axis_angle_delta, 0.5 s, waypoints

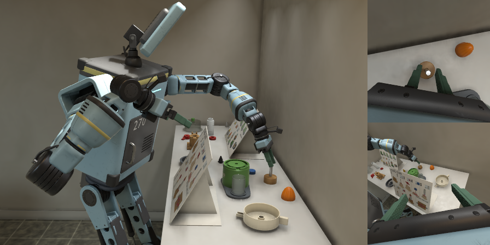R 346 -253 424, 43 71 -56, 86 -52 0, 110. L 569 340 97, 41 -3 -91, -6 -100 1, 34. Base. Camera 787 -1248 714, -37 89 -26, 92 39 1

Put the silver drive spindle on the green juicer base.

right position: 0.0 0.0 -0.1; rotation: 0.15 0.95 0.26 0.1
left position: 0.0 -0.1 -1.4; rotation: 0.07 0.09 -0.99 0.8
base: 0.0 0.0 0.0
